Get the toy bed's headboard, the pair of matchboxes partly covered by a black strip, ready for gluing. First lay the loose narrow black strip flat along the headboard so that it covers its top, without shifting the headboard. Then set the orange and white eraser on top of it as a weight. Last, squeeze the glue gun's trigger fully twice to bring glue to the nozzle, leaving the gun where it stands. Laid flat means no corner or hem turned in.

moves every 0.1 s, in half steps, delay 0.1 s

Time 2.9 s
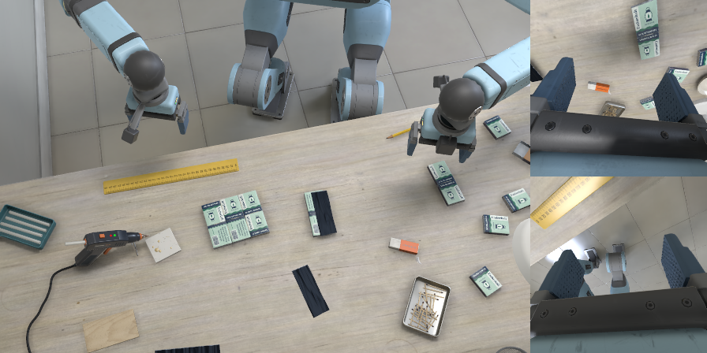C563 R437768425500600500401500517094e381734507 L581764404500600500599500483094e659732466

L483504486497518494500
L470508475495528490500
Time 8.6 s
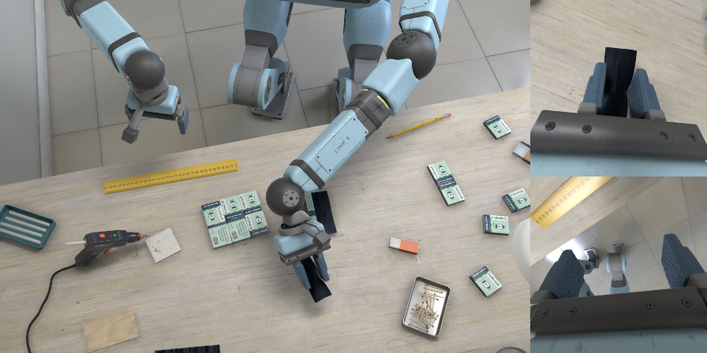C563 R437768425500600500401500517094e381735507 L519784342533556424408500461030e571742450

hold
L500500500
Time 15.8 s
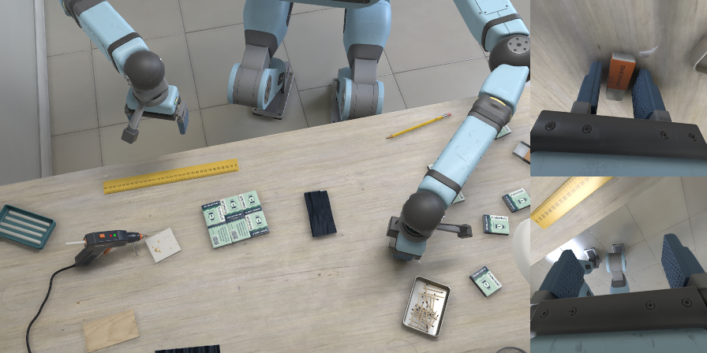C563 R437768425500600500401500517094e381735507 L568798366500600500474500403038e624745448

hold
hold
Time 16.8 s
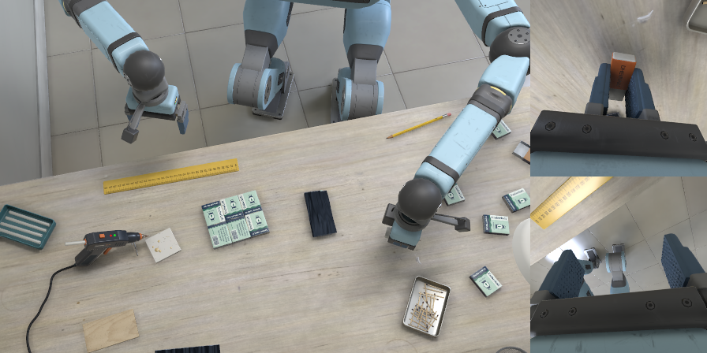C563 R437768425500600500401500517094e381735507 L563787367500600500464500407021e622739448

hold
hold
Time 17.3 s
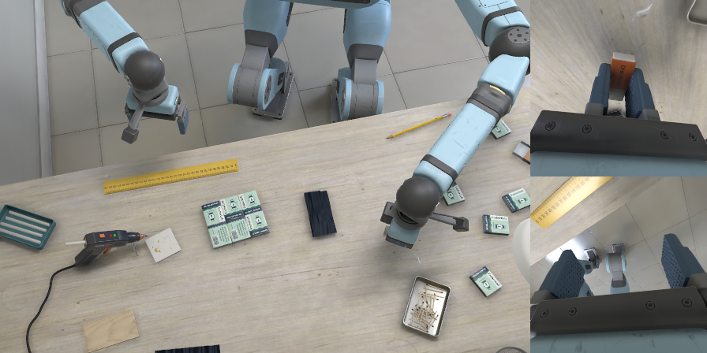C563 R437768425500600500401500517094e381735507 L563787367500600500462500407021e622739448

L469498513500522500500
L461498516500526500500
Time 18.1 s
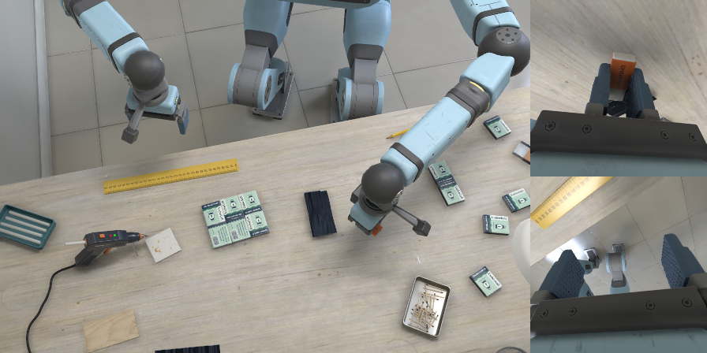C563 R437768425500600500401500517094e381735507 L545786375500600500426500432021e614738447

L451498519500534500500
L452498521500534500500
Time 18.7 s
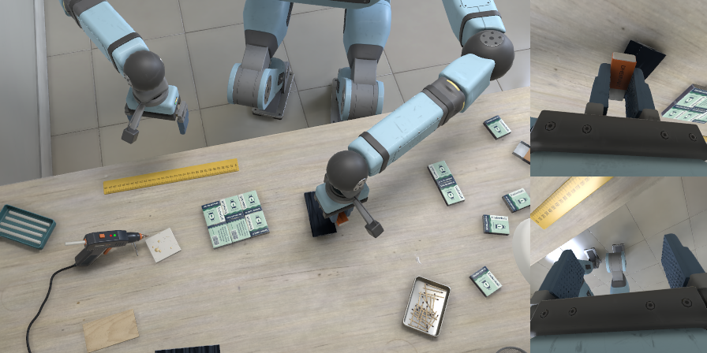C563 R437768425500600500401500517094e381734507 L529786382500600500406500466021e605738446

L463518515500526500500e476506498
L475532510500518500500
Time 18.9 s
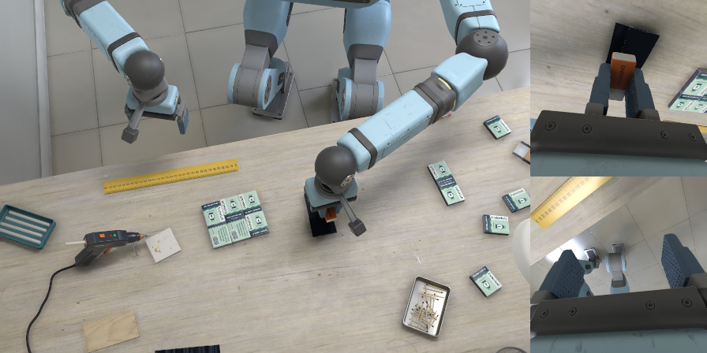C563 R437768425500600500401500517094e381735507 L524786384500600500403500478021e602739446

L486536505500510502500
L496534502
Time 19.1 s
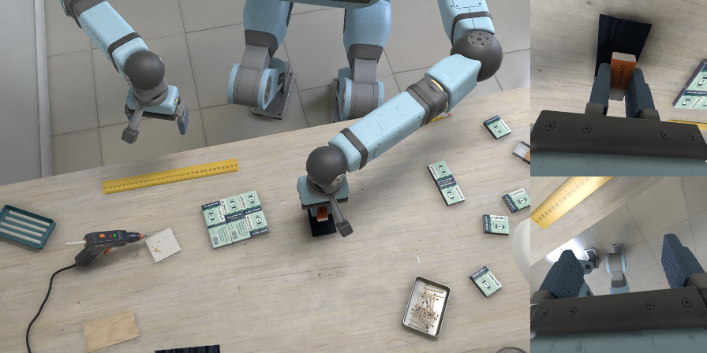C563 R437768425500600500401500517094e381735507 L522790385500600500401500483021e601741446

L500526500
L500514500
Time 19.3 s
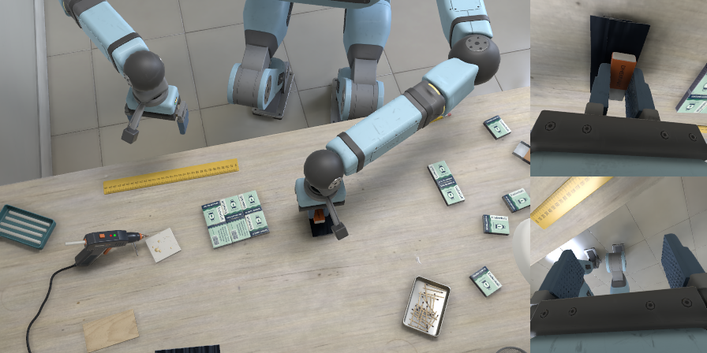C563 R437768425500600500401500517094e381735507 L522794385500600500401500484021e601743446

L500506500
hold
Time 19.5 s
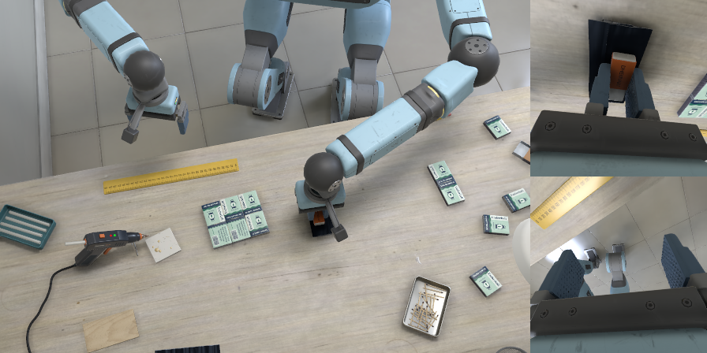C563 R437768425500600500401500517094e381735507 L521795385500600500401500484021e601743446

hold
hold
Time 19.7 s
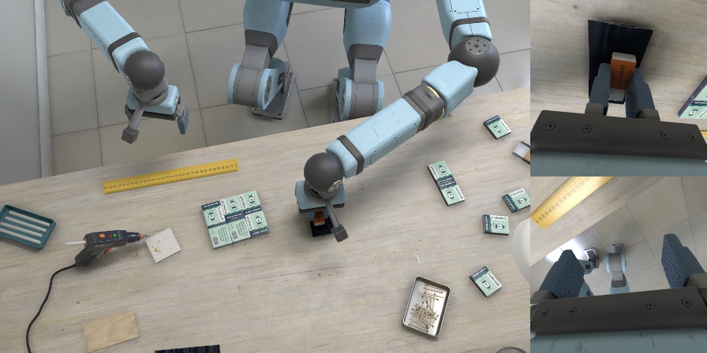C563 R437768425500600500401500517094e381735507 L522795385500600500401500484021e601743446

L500500500500500498513
hold
L500500500500500500500
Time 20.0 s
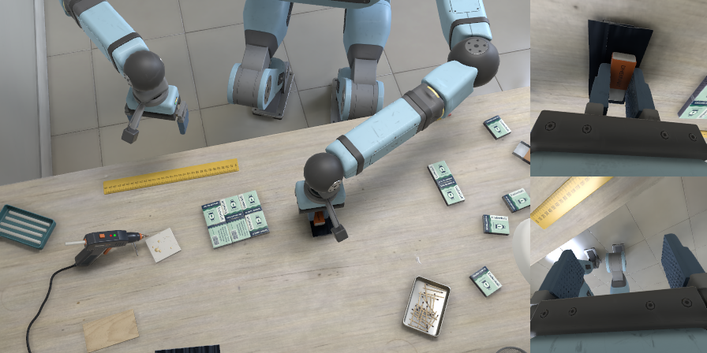C563 R437768425500600500401500517094e381735507 L522795385500600500401500484027e601743446

hold
L500492500
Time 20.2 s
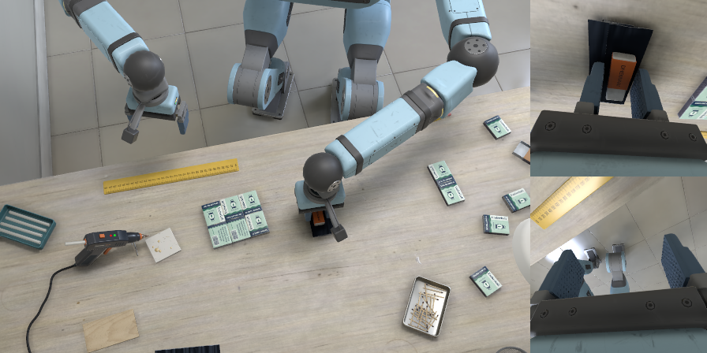C563 R437768425500600500401500517094e381735507 L522795385500600500401500484034e601743446

L500478500
L506458501
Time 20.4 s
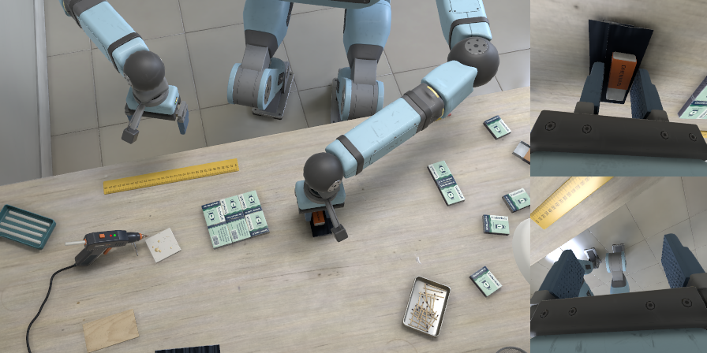C563 R437768425500600500401500517094e381735507 L522794385500600500401500484034e601742446

L514440505
L533434511e537460507
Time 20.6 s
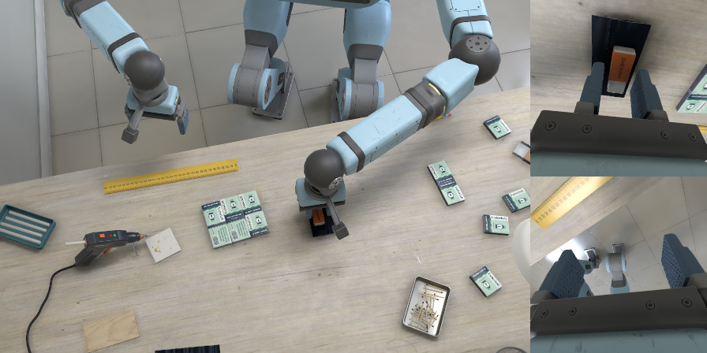C563 R437768425500600500401500517094e381735507 L523789385500600500401500484034e603739446

L556442519e563462510
L570452522e576468513
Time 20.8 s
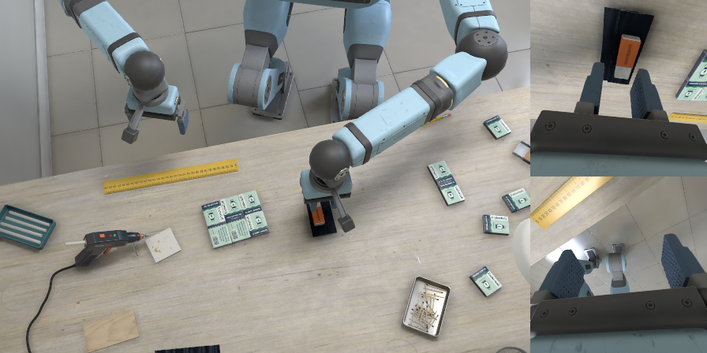C563 R437768425500600500401500517094e381735507 L527781387500600500401500484034e609735447

L568462524
L558470521
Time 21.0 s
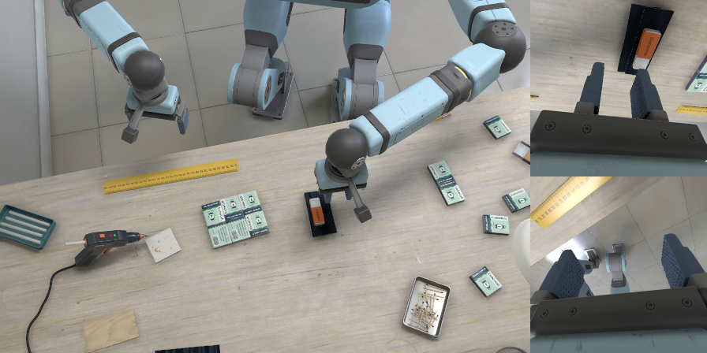C563 R437768425500600500401500517094e381735507 L535777389500600500401500484034e618732449

L543480514
L525490506
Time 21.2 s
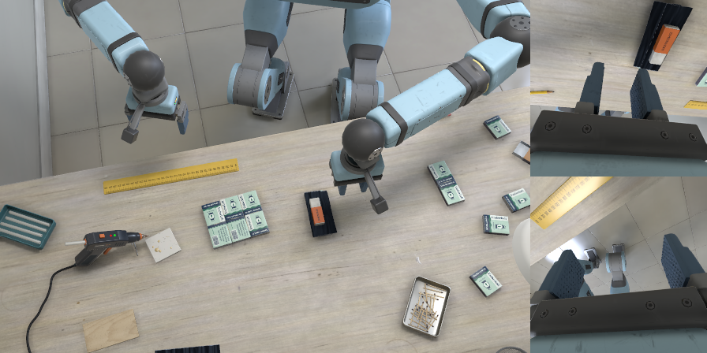C563 R437768425500600500401500517094e381735507 L541773391500600500401500484034e623731450

L508496501
hold
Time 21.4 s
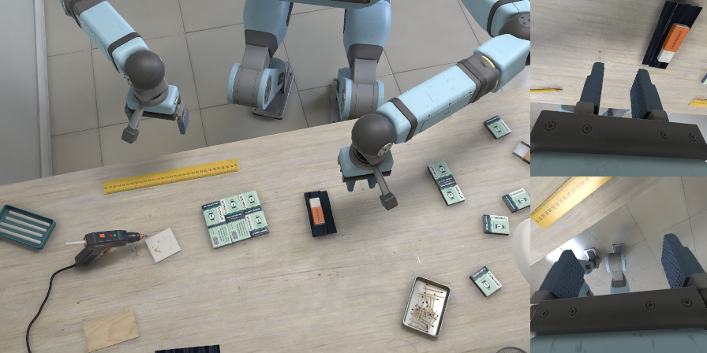C563 R437768425500600500401500517094e381735507 L543773392500600500401500484034e624731450

hold
R498500496496508500500
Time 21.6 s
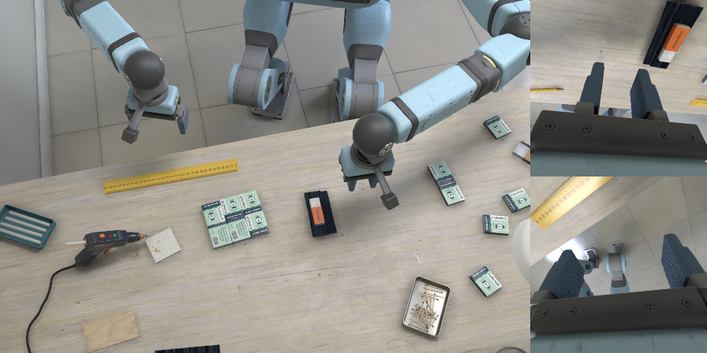C563 R437768425500600500401500517094e381735507 L543773392500600500401500484034e624731450

R493498491492520499500 L500502500
R489496485490532497500
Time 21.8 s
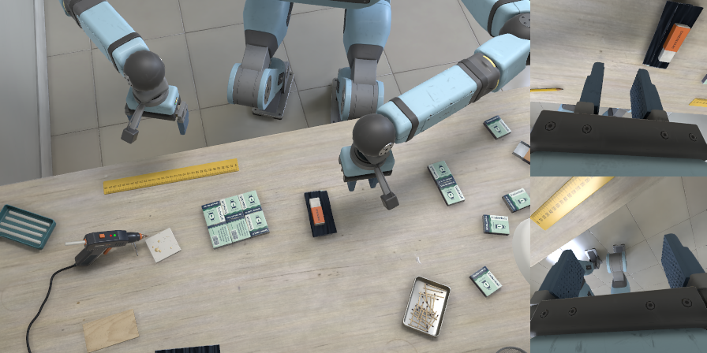C563 R437768424500600498402500521094e380735507 L543773392500600500401500484034e624731450

R484496479486542497500
R482496474480550498500
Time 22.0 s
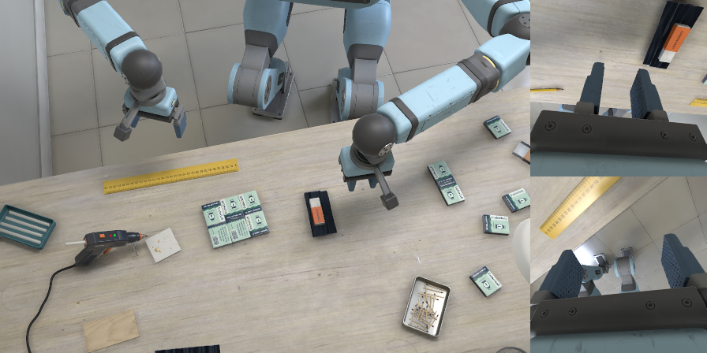C563 R435768422501600494406503534094e380735508 L543773392500600500401500484034e624731450

R479494472478556496500
R477494472477560492500
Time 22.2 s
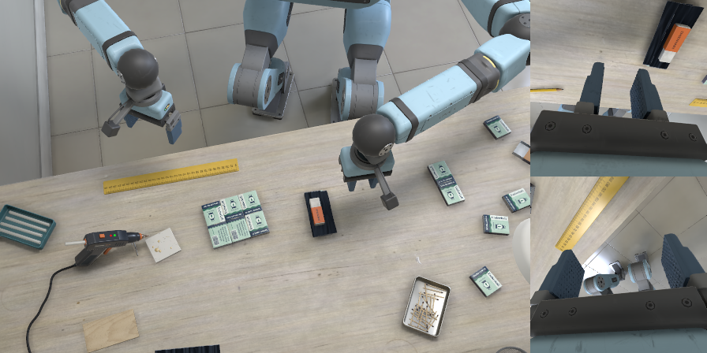C563 R433767419499599485415507552094e379735509 L543773392500600500401500484034e624731450

R477496470477560490500e491496513
R477498470477560490500
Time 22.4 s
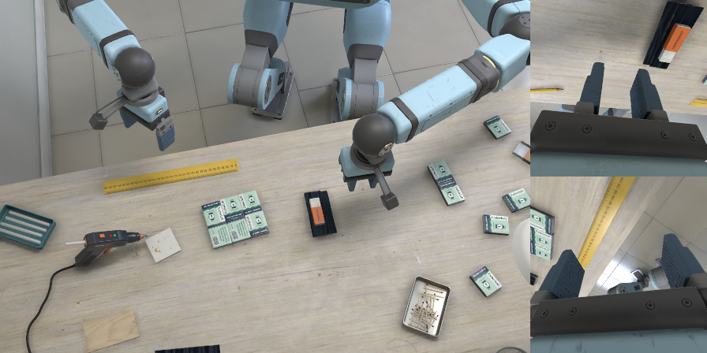C563 R430767416498597477430515570094e378735511 L543773392500600500401500484034e624731450

R477496470475560490500
R477496472475558488500
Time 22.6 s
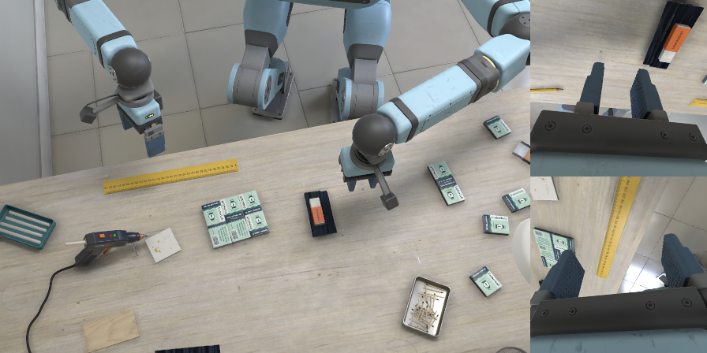C563 R428766413496595469448524582094e377735511 L543773392500600500401500484034e624731450

R475496472475558486500
R475498470473558486500
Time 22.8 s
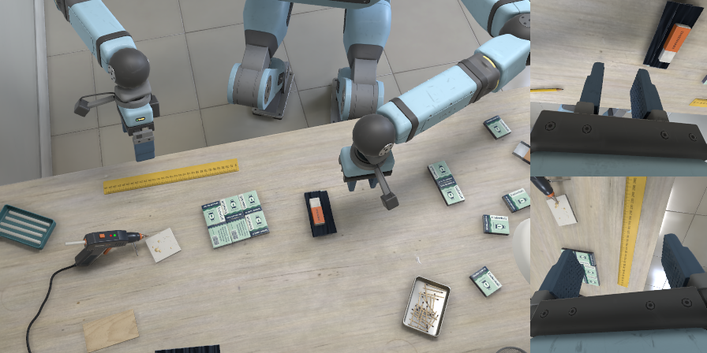C563 R425766410492592461469535588094e376736512 L543773392500600500401500484034e624731450

R475500470472558484500
R475500470472556482500
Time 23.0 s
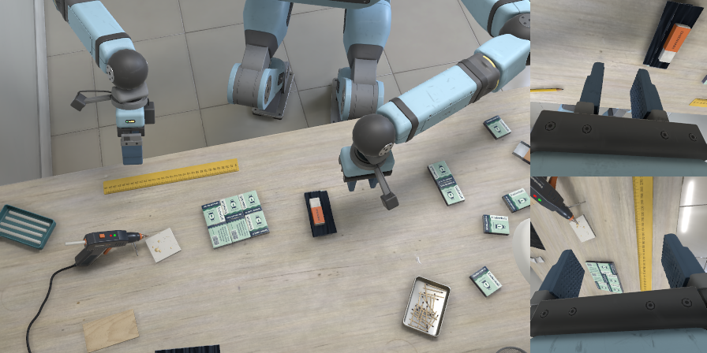C563 R423766406488588454491545589094e376737512 L543773392500600500401500484034e624731450

R475500470470554481500
R475500470470554481500
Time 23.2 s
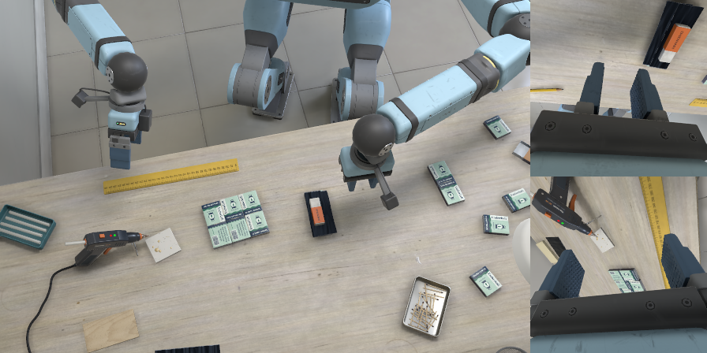C563 R420766403483584448513554583094e376738512 L543773392500600500401500484034e624731450

R473500470468554479500e502506496
R475502470468552479500
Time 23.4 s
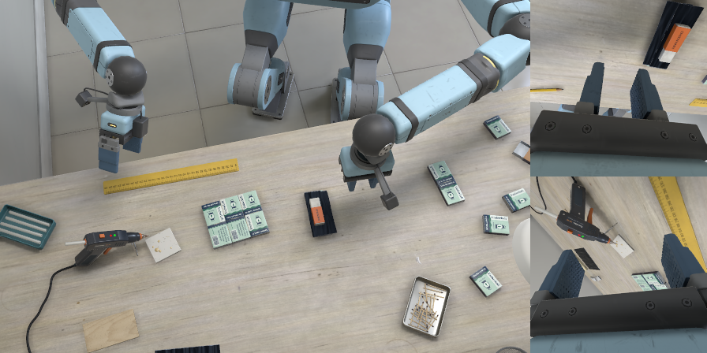C563 R417766400478579442534561571094e376739512 L543773392500600500401500484034e624731450

R475502472468550479500
R478504476470544481500 L500500500
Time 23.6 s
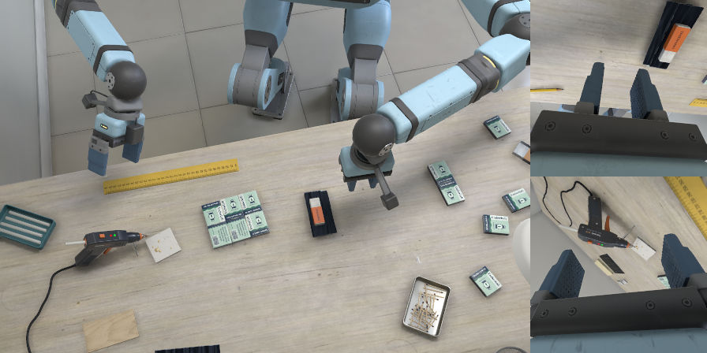C563 R414766396473573438552566555094e376741511 L543773392500600500401500484034e624731450

R480502480474536484500
R487502485481524488500
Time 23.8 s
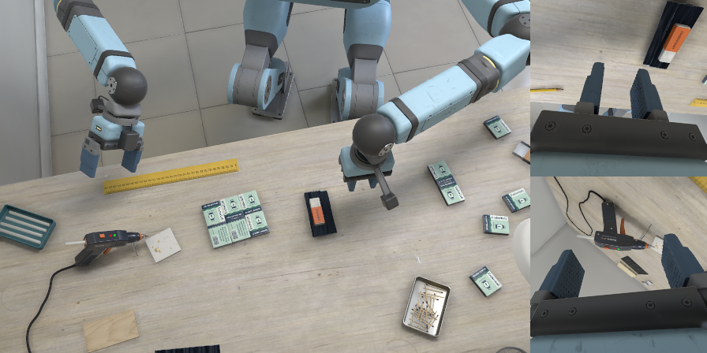C563 R412766394468569435564567538094e377742510 L543773392500600500401500484034e624731450

R491502491487516491500
R495502494
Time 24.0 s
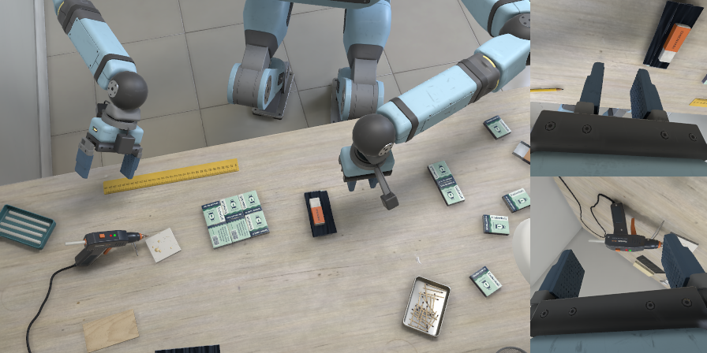C563 R410766392465566433569566529094e377743510 L543773392500600500401500484034e624731450

hold
R500500500500500500500
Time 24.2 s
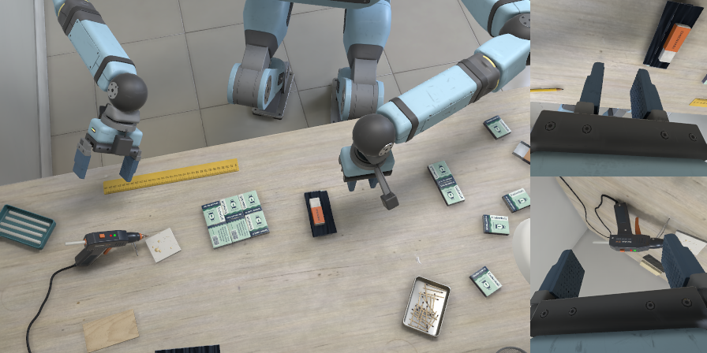C563 R410767392464565433571566526094e377743510 L543773392500600500401500484034e624731450

hold
R500502498500500500491
R499510488
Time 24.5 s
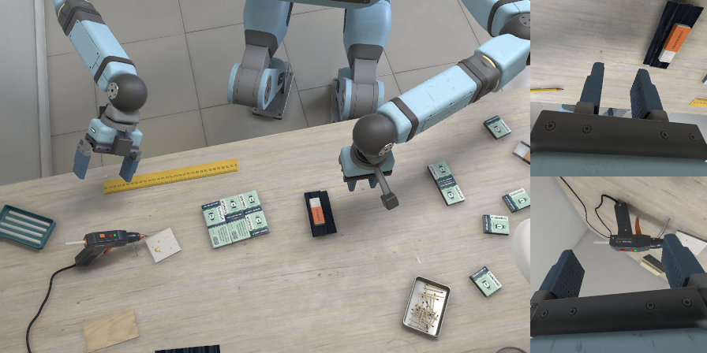C563 R410767392464565433571566526094e377744509 L543773392500600500401500484034e624731450

R496522474500500500472
R492538457
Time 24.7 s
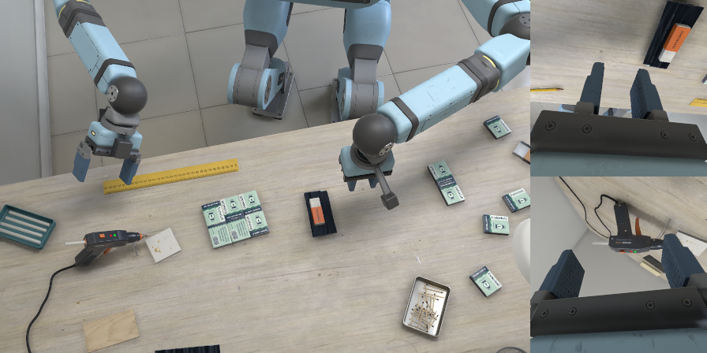C563 R409769389464565433571566526073e378745508 L543773392500600500401500484034e624731450

R487550443500500500481
R487554441
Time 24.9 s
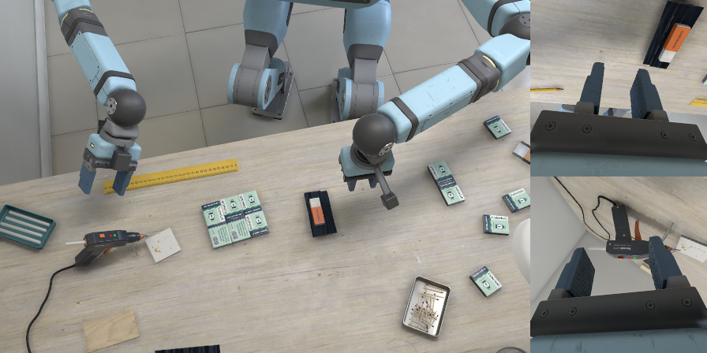C563 R408774383464565433571565526054e381747504 L543773392500600500401500484034e624731450

R487548445
R487544451
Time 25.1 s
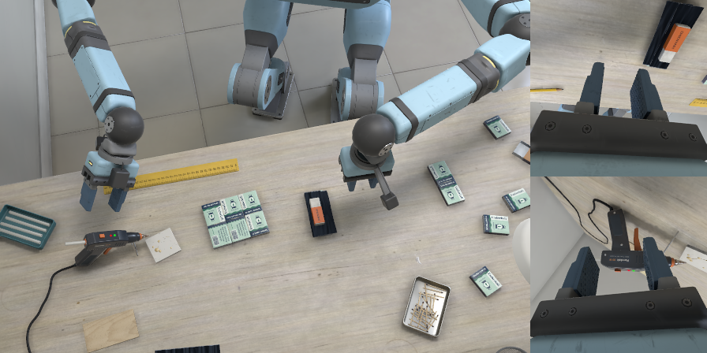C563 R407780376464566433571565526054e385750500 L543773392500600500401500484034e624731450

R488540457
R489534465
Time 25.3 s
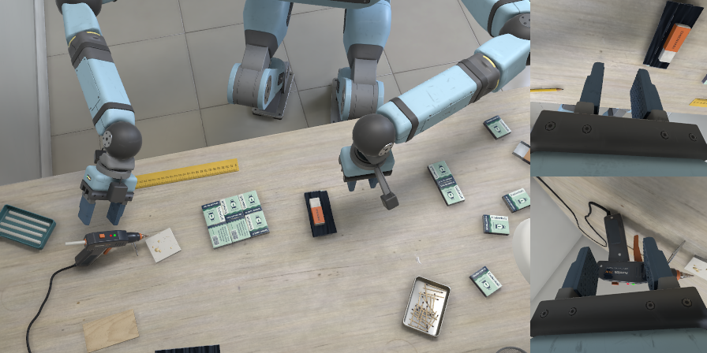C563 R405785372464565433571565526054e388752497 L543773392500600500401500484034e624731450

R491524473
R497512486
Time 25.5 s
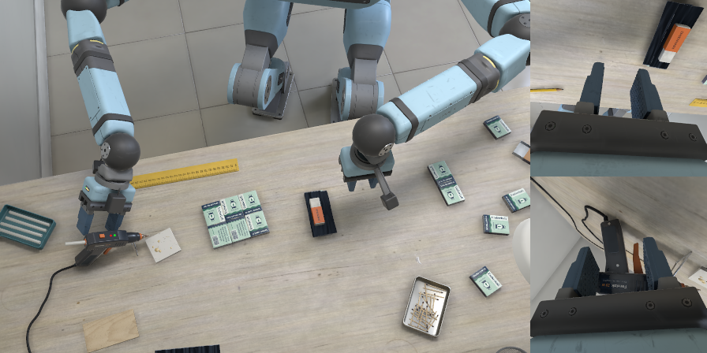C563 R404787368464565433571565526054e391754495 L543773392500600500401500484034e624731450

hold
hold
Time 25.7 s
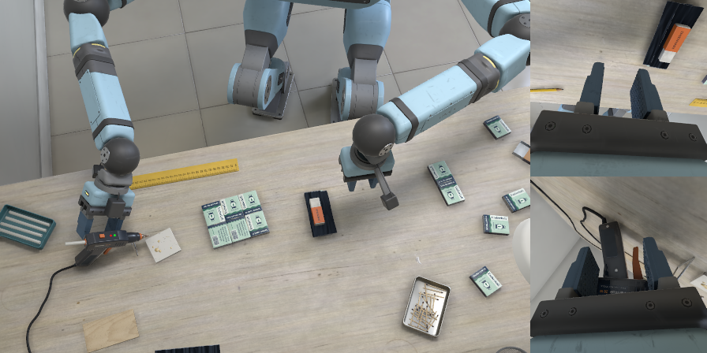C563 R404788368464565433571566526054e391754494 L543773392500600500401500484034e624731450

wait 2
R498502496496496498500
R497504494490492497500
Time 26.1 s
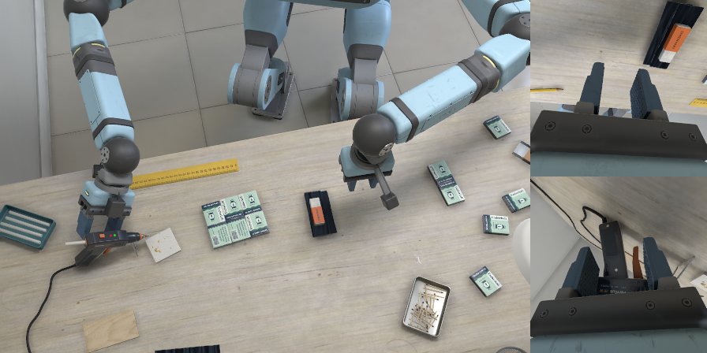C563 R404788368465565433571566526054e390754495 L543773392500600500401500484034e624731450

R495508492486488495500e483504516
R493510489485484493500e484510518
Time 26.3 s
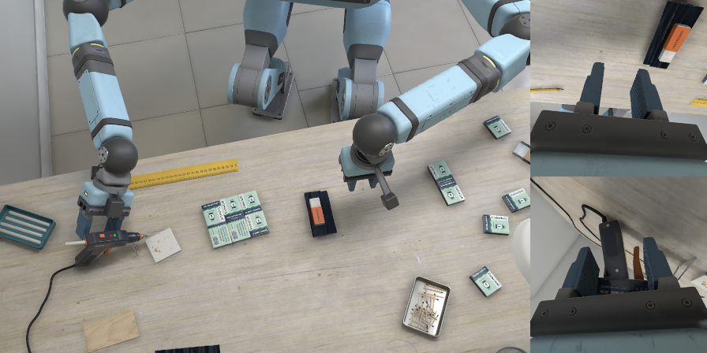C563 R404788367468562428571566526054e389755496 L543773392500600500401500484034e624731450

R495508488488486495500
R497508488492492497500
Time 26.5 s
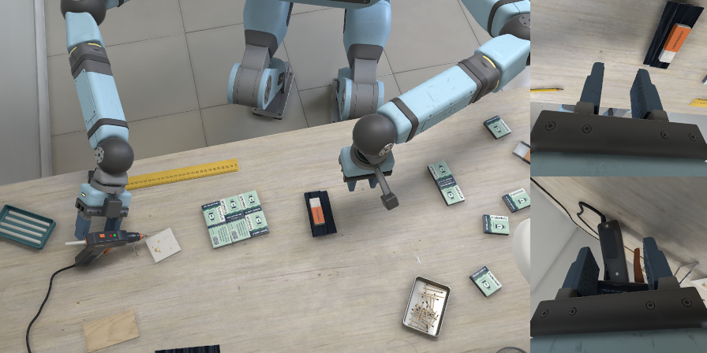C563 R403789366474559423571565527054e388756497 L543772392500600500401500484034e624730450

R499506488
R501506488
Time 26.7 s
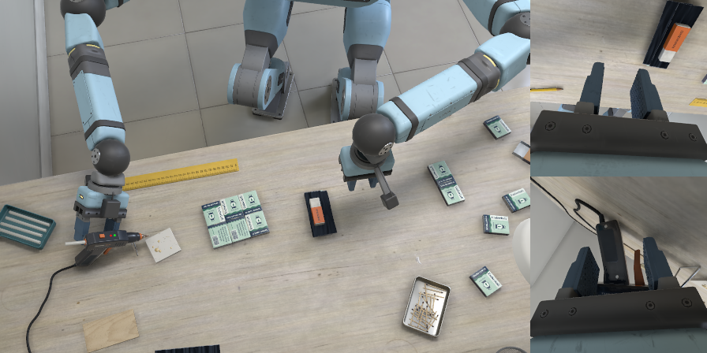C563 R403790364477557421571565526054e388757497 L543773392500600500401500484034e624731450

hold
hold
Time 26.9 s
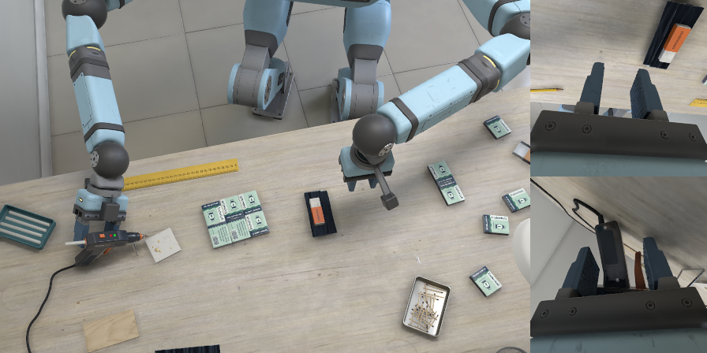C563 R403791363477557421571565527054e389757496 L543773392500600500401500484034e624731450

hold
R500500498500500500493
hold
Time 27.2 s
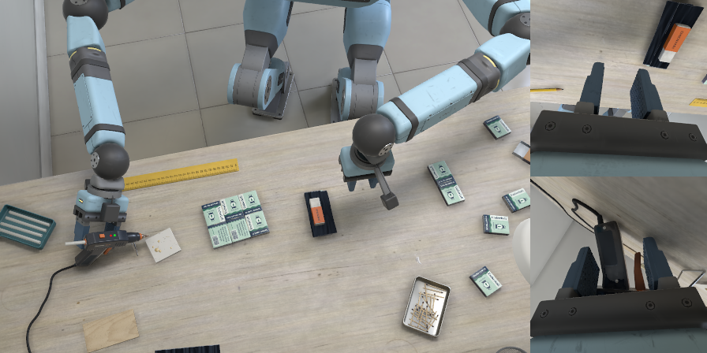C563 R403791363477557421571565526054e389757496 L543773392500600500401500484034e624731450

R500500500
hold
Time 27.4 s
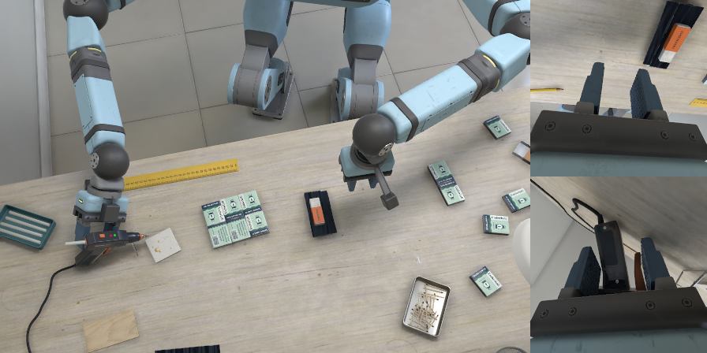C563 R403791363477557421571565526050e389757496 L543773392500600500401500484034e624731450

R498498500
R496496500500500500497
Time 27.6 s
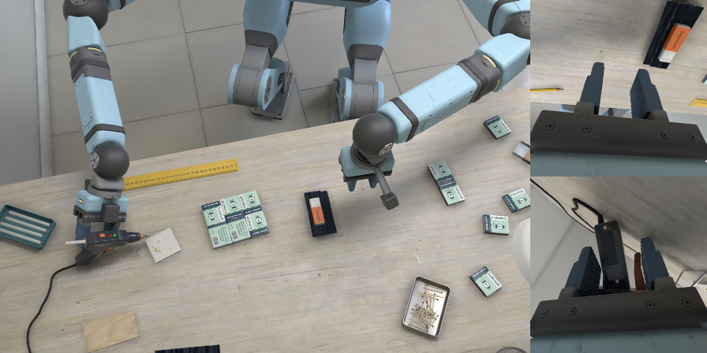C563 R403791363477557421571566527050e389757496 L543773392500600500401500484034e624731450

R496494498500500500490
R500496498500500500490
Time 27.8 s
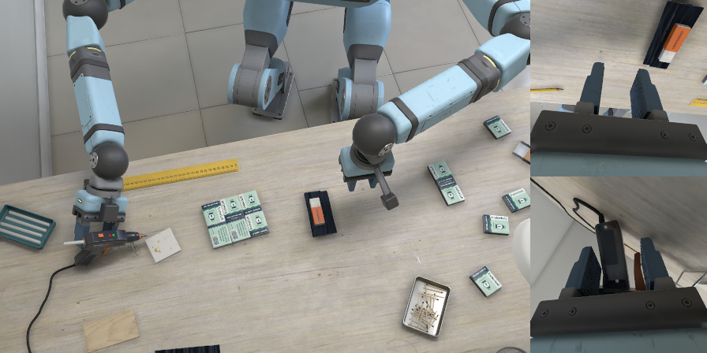C563 R402790363476557421571566527046e389757496 L543773392500600500401500484034e624731450

R502498500500500500490
R500498502500500500490
